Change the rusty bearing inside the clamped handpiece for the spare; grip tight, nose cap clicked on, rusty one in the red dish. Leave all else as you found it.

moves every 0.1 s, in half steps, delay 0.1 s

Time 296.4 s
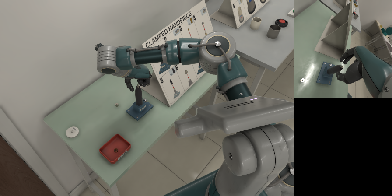C551 R486675412500600500583500556034t515522624i524571625m506572625r490541565l478540559e545617383

R487446501500482500500l501499501
R479470502500476500500
R468496502500470500500
R459518506500468500500
R454538509500466500500
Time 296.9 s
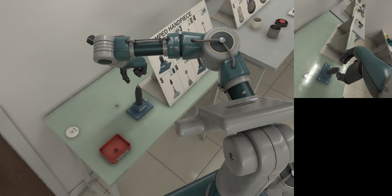C551 R481667413500600500570501571034t515522624i524571625m506572625r490540566l479539560e545612381

R452552509500464500500
R453560507502462499500
R457564505503460501500e484530504
R461568506501460502500e487530505
R465570504501462502500
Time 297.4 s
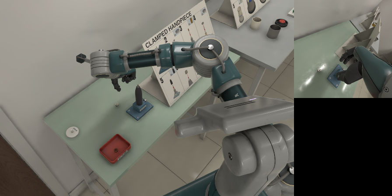C551 R469681416500600500544500590034t515522624i524571625m506572625r490540566l479539560e540619381

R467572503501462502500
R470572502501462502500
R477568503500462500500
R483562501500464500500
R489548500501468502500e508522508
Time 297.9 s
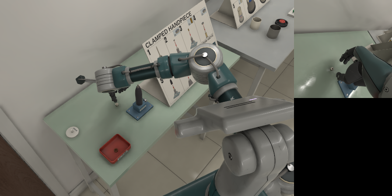C551 R462698417501600500512500599034t515522624i524571625m506572625r490540566l479539560e539628384

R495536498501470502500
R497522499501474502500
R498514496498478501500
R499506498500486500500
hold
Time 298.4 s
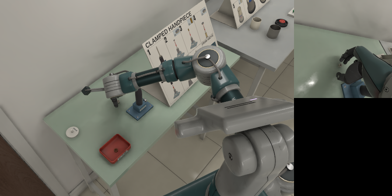C551 R461706418500600500489500599034t515522624i524571625m506572625r490540566l479539560e543632385

hold
R501498497
R504492498
R510482502
R518466506
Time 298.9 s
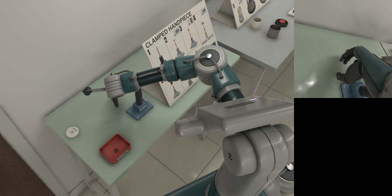C551 R462705418500600500488500599034t515522624i524571625m506572625r490540566l479539560e544632386

R525452509
R525450509
R521458509e522478501
R513472505e513482499
R507482501
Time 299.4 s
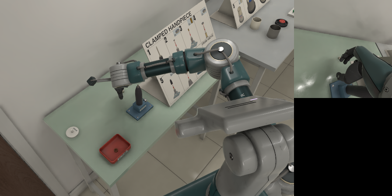C551 R467695421500600500488500599034t515522624i524571625m506572625r490540566l479539560e550626387

R504492498
hold
hold
hold
R499502503500510500500
R499506507500522500500
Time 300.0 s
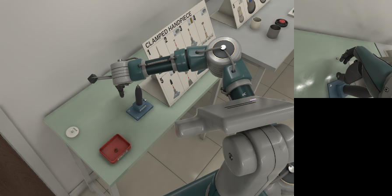C551 R468693421500600500488500599034t515522624i524571625m506572625r490540566l479539560e552625387

R496514517500530500500
R494522526500534500500
R494530537500536500500
R495536544502538499500
R495534545502538499500
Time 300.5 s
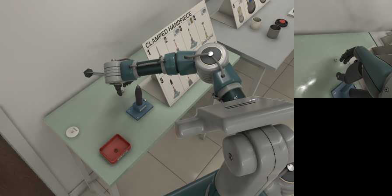C551 R467699428500600499516501599034t515522624i524571625m506572625r490540566l479539560e544629385

R495530539502538499500e438536481
R495522530502538499500
R496516521502536499500
R497510512500532500500e458544479
R498506505500526500500e464544482
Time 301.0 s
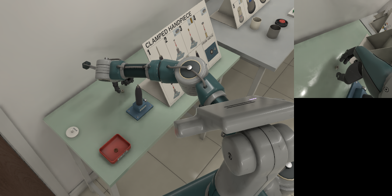C551 R466705437500600500547500588034t515522624i524571625m506572625r490540566l479539560e530638381

R501504502502516499500
hold
hold
hold
R500506496t500505500i500495500m500495500
R500514496
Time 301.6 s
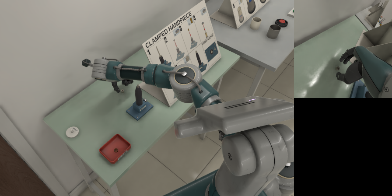C551 R466706437500600500555500584034t515522624i524571625m506572625r490540566l479539560e526643379

R500522496t500501500i499500500m499500500e497528497
R498522496t501507498i499497499m500497499r500501499l500501499e496530495
R500520496t500501500i500499500m500498500r500501500l500501500e498528496
R498510496t500507498i500496499m500496499r500500499l500500499e496518495
Rt501514496i499493498m500493498r500500497l500500498
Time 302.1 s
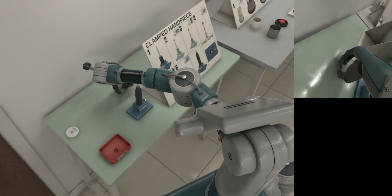C551 R466711437500600500555500584022t516529623i523566625m506566625r490540566l479539559e526648379

Rt500498501i500500501m500501501r500500501l500499500
R501500497t500500501i500500501m500499500r500500501
Rt499491502i501504501m500504501r500500502
hold
Rt500495501
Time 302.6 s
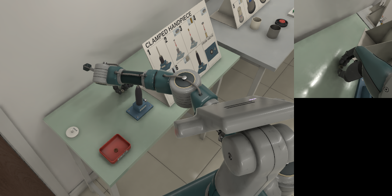C551 R466712437500600500555500584017t515532623i523564625m506564624r490540566l478538559e526649378

hold
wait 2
Rt500506500i500496500m500496500
hold
Rt500505500i500496500m500496500
Rt500504500i500496500m500496500
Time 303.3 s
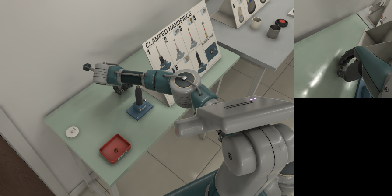C551 R466712437500600500555500584017t515531624i524563625m506563625r490540566l478538559e526649379

Rt500504500i500496500m500496500
Rt500504500i500495500m500496500
Rt500502500i500499500m500499500
Rt500506498i499498499m500498499r500500498l501501499
R501494497t500507498i499498499m500498499r500500497l501501497
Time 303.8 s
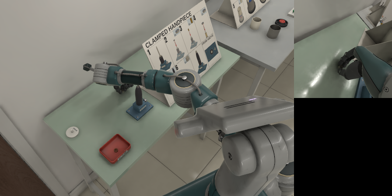C551 R466711437500600500555500584008t515536625i524558625m506559625r490540566l478538559e526649379

R501484497i499497499m500496499r500500497
R503468497500496500500r500500497l501500497
R502452495500490500500i500497499r500500497
R506432493500484500500r500500497l500500498
R507414486500476500500r500500497l500500498
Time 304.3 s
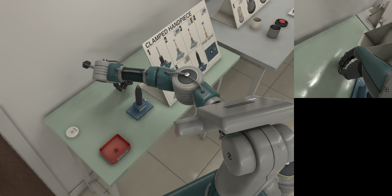C551 R466706437500600500552500585005t515537624i523558625m506558625r490540562l479539555e529646380

R516402480500472500500
R522400471500468500500t500506498r500501498l500501499
R531406461498466501500
R535412450498464501500
R541420443500464500500r500501499l500501499e583454513
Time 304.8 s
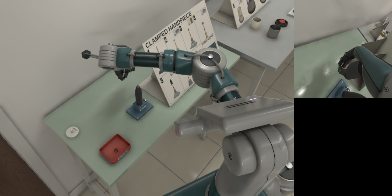C551 R471683432500600500530500595000t515541623i524556624m506556625r490541558l479540553e544633386

R547428437500466500500i500499500e584458508
R541448443499472498500t500494502i500503501m500502501r500499508l500498507e569470504
R523476467t500498500i500501500m500499500r500499507l501498506
Rt500502500i500499500r500500502l501500502
R495502498498500501500t500504499i500498500m500498499r500500497l501501497
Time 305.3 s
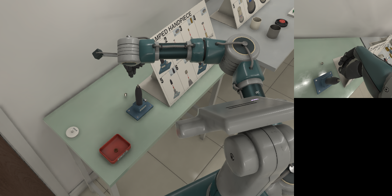C551 R481668419500600501505499600001t515540623i523557625m506556625r490540564l479539558e562624388

Rr500500497
Rt500495502i500501501m500502501r500499503l500499503
Rr500499503l500499503
Rt500494501i500502500m500503501
R493506499500508500500t500491500i500507500m500508500r500500502l500500502
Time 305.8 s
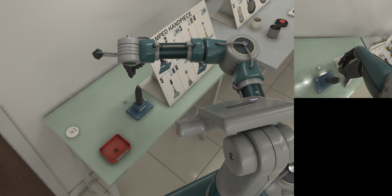C551 R480669419499600500505500600001t515539624i523556625m506555625r491539564l479539558e562624388

R485514500502518499500t500489500i500510500m500510500
R471534504501528497500
R460554508501534497500r499501501
R456574510500536500500
R460584508501534502500
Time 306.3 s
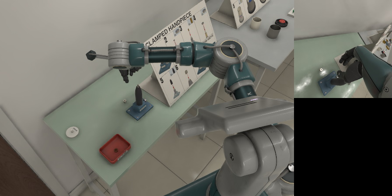C551 R475675421500600500522500598023t515528624i523566625m506566625r490540566l479539560e553627387

R474590505500524500500e446548490
R487590499502512499500e467546494
R497582497e488540498
R500576496
R501556497
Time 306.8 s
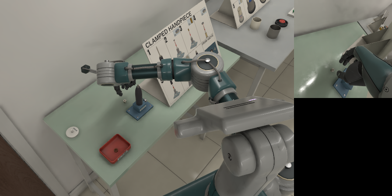C551 R469697422500600500539500592024t515527624i523566625m506566625r490540566l479539560e541639386

R499536498
R499516498
hold
hold
hold
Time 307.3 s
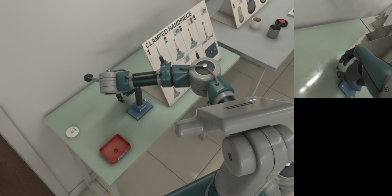C551 R470706422500600501539499592024t515527624i523566625m506566625r490540566l479539560e541644386

R499508498
R499516498
R498524496
R498524496
R498520496500500500500
R499512498
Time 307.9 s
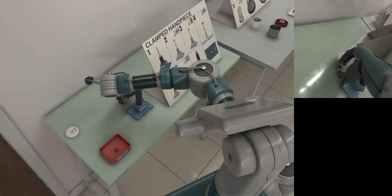C551 R470710422500600500539499592024t515527624i523566625m506566625r490540566l479539560e541646386

hold
hold
R498500496
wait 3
Rt500503500i500498500m500498500
Rt500505500i500495500m500496500
Rt500505500m500496500
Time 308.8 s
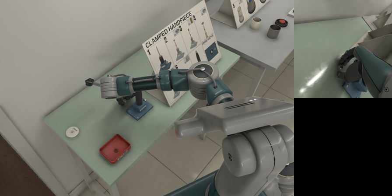C551 R469712422500600500539500592023t515528624i523566625m506566625r490540566l479539560e540647385

Rt500505500i500495500m500495500
Rt500504500i500495500m500495500
Rt500504500i500495500m500495500
Ri500499500m500499500r500500499
Rt500506498i500497499m500498499r500500497l500501498
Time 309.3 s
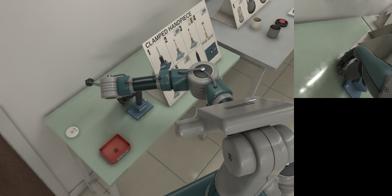C551 R469712422500600500539500592008t515535625i524558626m506558625r490540566l479539560e540647385

Rt500507498l501500497
R499498498t500507498i499496499m500496499r500500497l501500497
R499494498r500500497l501500498
R498486496m500496498r500500497l500500498
R500478496r500500497l500500498
